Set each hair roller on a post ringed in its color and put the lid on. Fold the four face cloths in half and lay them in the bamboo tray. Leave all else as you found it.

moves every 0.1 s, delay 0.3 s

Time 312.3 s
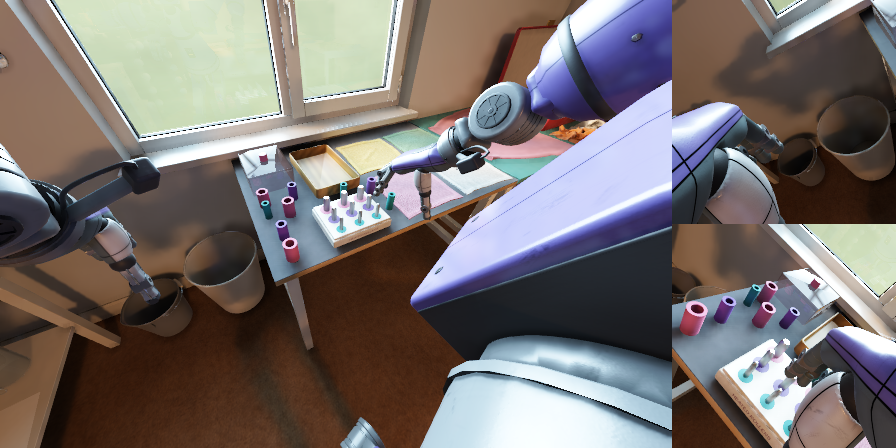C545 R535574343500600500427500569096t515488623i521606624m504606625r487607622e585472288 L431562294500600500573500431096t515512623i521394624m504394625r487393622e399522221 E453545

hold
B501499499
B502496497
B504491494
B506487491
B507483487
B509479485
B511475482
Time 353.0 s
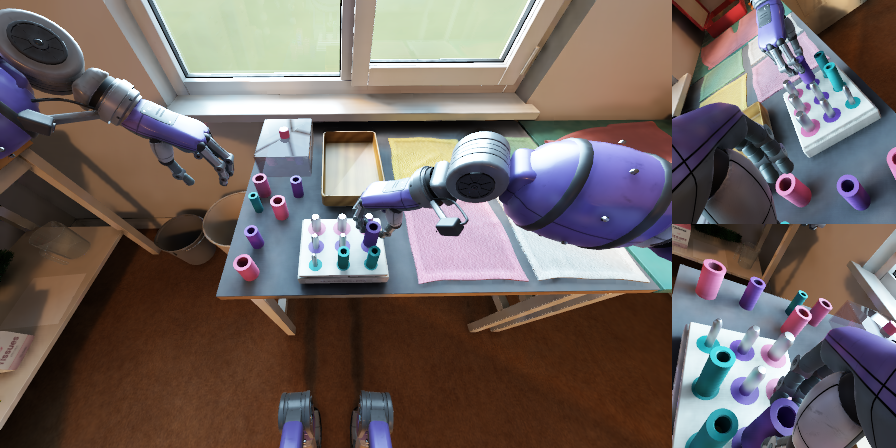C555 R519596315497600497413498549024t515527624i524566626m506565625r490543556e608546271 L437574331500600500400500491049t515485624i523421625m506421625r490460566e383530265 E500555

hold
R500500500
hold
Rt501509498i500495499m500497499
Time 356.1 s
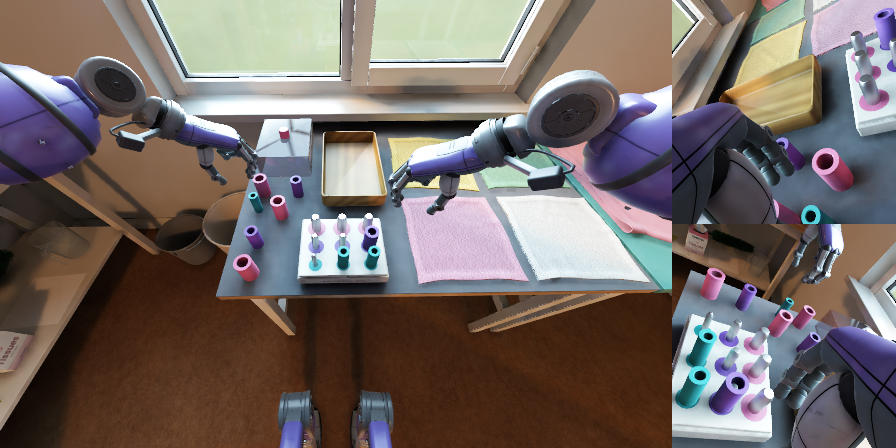C555 R539579319498600499408498539045t515517625i523577626m506577625r490540566e616536261 L444587347500600500412500453043t515482624i523424625m506423625r490460566e389535273 E500555

R542493508500493499500 L500521500
R540493508500494499500 L500520500
R534494507500495499500 L500520500
R527496506500496499500 L500518500
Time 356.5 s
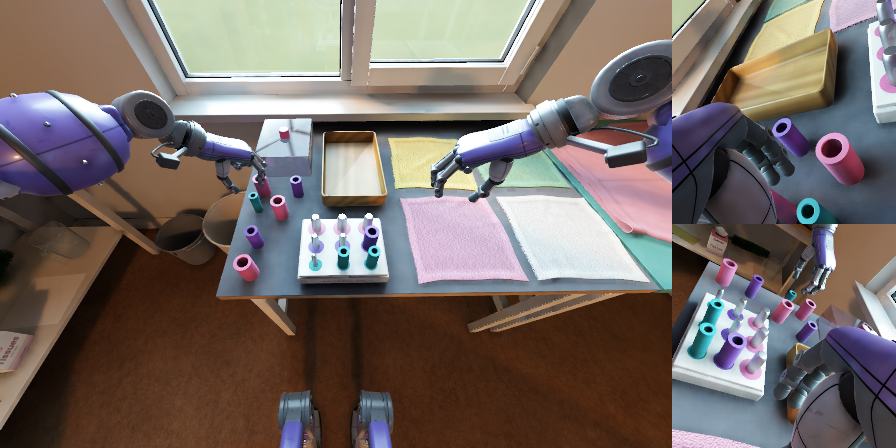C555 R556576323498600500405499531045t515517625i523577626m506577625r490540566e619533255 L445597350500600500416500446043t515482624i523424625m506423625r490460566e391538275 E500555

R519497504500497499500 L500515500
R512498503500498499500 L500511500
R505499501
hold
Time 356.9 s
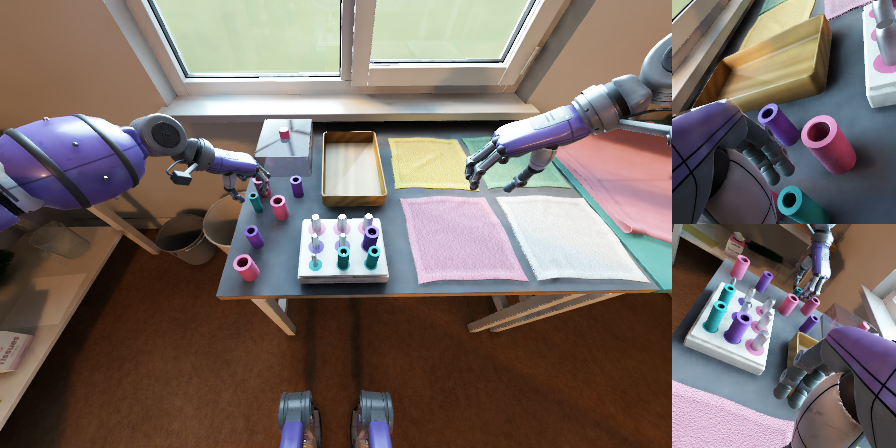C555 R574573326499600500403499522045t515517625i523577626m506577625r490540566e620532254 L446606350500600500416500446043t515482624i523424625m506423625r490460566e392542275 E500555

R500500500
hold
Lt500497500i500503500m500503500
Lt500495500i500505500m500505500
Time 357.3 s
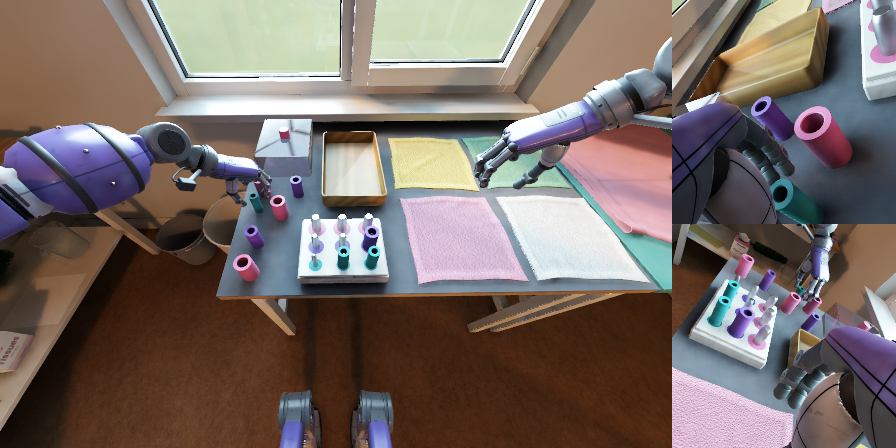C555 R577572327500600500402500521045t515517625i523577626m506577625r490540566e619532255 L446609350500600500416500446043t515482624i523424625m506423625r490460566e393544275 E500555

Lt500495500m500505500
Lt500496500i500505500m500505500
Lt500497500i500505500m500505500
Lt500497500i500505500m500505500
Lt500497500i500505500m500505500
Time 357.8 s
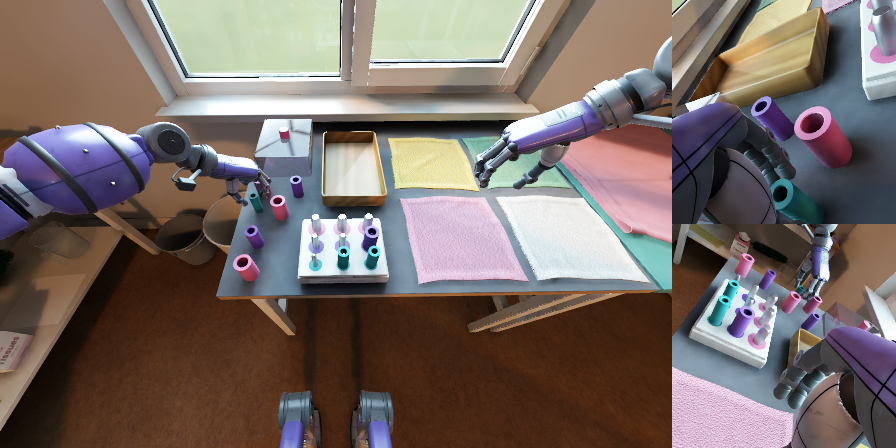C555 R577572327500600500402500521045t515517625i523577626m506577625r490540566e619532255 L446609350500600500416500446035t515478624i523428625m506428625r490460566e393544275 E500555

Lt500496500i500505500m500505500
Lt500496500i500505500m500505500
Lt500496500i500505500m500505500
Lt500501500i500501500m500505500
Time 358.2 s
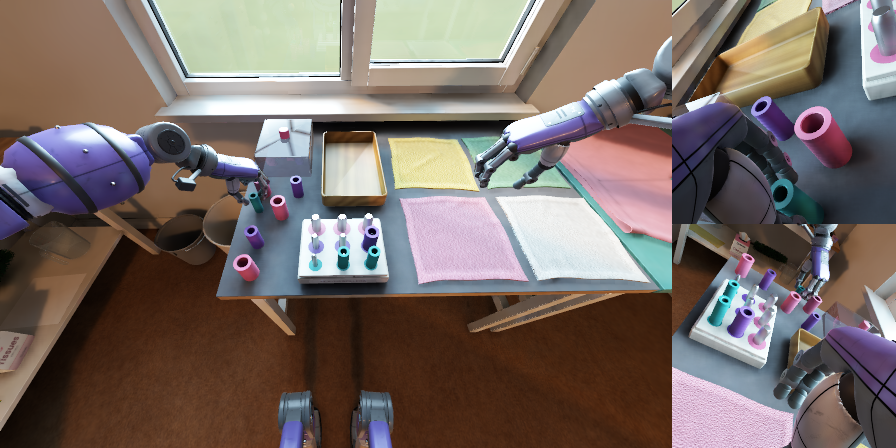C555 R577572327500600500402500521045t515517625i523577626m506577625r490540566e619532255 L446609350500600500416500446026t515475624i523434625m506433625r490460566e393544275 E500555

Lt500498499i500502499m500501499
Lt500493499i500503499m500502499r500500499
Lt501489498i500504499m500502499r500500497
Lt501491498m500503499
